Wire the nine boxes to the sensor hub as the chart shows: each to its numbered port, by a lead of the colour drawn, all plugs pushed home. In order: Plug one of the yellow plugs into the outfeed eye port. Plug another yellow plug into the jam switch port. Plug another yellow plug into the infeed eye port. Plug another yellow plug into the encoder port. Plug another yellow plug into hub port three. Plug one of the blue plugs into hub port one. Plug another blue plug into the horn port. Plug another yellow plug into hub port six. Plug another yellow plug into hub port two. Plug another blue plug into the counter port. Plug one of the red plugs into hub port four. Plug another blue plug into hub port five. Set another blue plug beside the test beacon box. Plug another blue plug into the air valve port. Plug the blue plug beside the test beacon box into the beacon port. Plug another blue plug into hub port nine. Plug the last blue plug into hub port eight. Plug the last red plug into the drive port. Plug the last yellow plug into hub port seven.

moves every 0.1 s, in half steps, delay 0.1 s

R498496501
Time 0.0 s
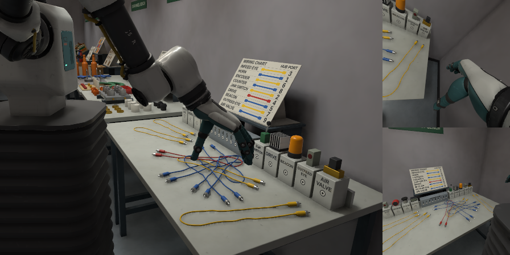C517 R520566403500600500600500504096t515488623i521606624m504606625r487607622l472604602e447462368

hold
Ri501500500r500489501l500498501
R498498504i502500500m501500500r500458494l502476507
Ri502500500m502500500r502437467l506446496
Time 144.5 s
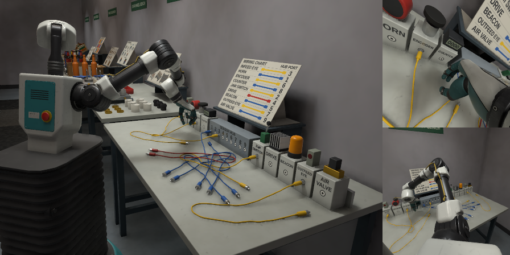C517 R500612633500600500599501516020t515529624i524565625m507565625r490540566l479539560e472519562

hold
hold
hold
R496496498 B498498500
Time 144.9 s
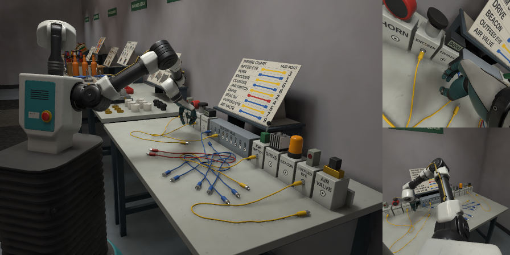C517 R500612633499600499598501518020t515529624i524565625m507565625r490540566l479539560e472520562

B494492500
B489486500
B483480500
B479475500
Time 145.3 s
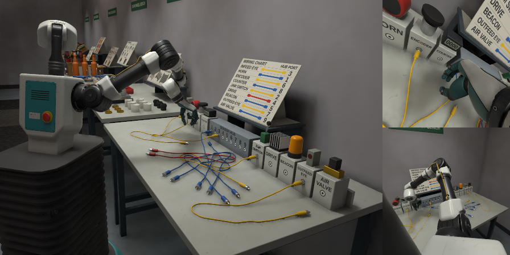C517 R503612629500600499598501518020t515529624i524565625m507565625r490540566l479539560e475520559

B475470501
B473467501
B472466500
B471465500
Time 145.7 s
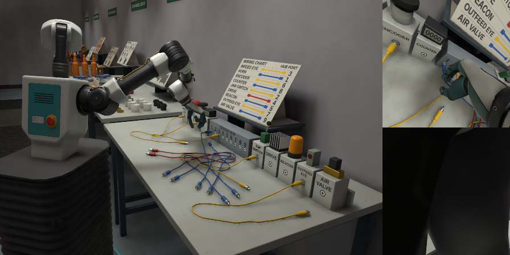C517 R513612615499600500598501518020t515529624i524565625m507565625r490540566l479539560e485520546

B470464500
B472467500
B475469500
B478473501
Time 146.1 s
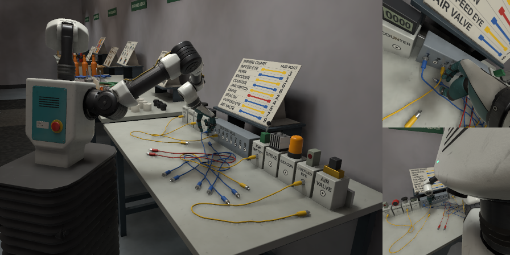C517 R524612600499600500598501518020t515529624i524565625m507565625r490540566l479539560e496520531

B481477501
B486483500
B491489500
hold
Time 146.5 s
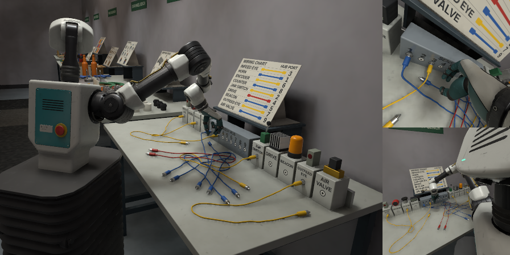C517 R531612591499600500598501518020t515529624i524565625m507565625r490540566l479539560e503519521

hold
hold
R500502497
R504508492503502500500
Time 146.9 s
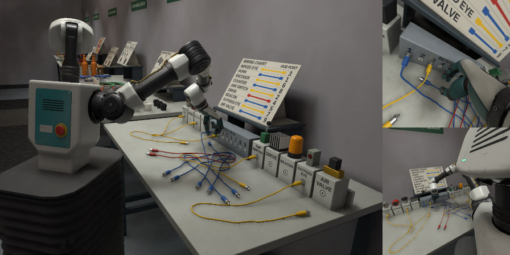C517 R531612591500600499598500518020t515529624i524565625m507565625r490540566l479539560e504519520

R503520493
R499528498
R496532501
R497532500
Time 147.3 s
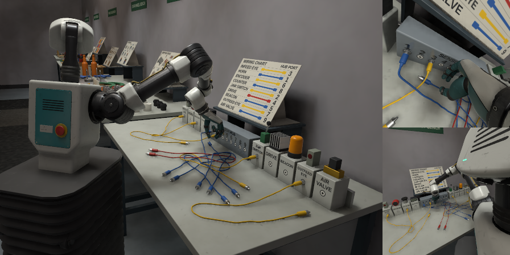C517 R532617590499600500599501517020t515529624i524565625m507565625r490540566l479539560e505521521

R496532498
R498534497
R499532498
R499530498
